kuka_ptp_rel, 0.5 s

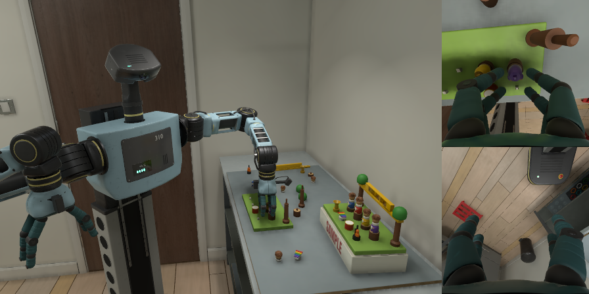R joints 118 102 -87 135 -72 115 127, 280 -370 270, 0 0 -100, 0 100 0, 112, tips 19 -66 131, 19 66 131, -19 66 131, -19 -66 131. L joints 82 81 -97 125 -100 79 -4, 370 313 67, 0 0 -100, 65 -76 0, 34, tips 18 25 131, 19 -25 131, -19 -24 131, -19 24 131. Torso joints 678. Base. Camera 926 -560 652, -63 71 -30, 76 65 -5

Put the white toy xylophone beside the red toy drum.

R: PTP_REL {A1 -0.02, A2 -0.04, A3 -0.03, A4 -0.05, A5 -0.03, A6 -0.02, A7 -0.02}
L: PTP_REL {A1 4.84, A2 -1.26, A3 5.60, A4 -0.13, A5 6.66, A6 7.99, A7 -8.35}
L: GRIP(33.9)
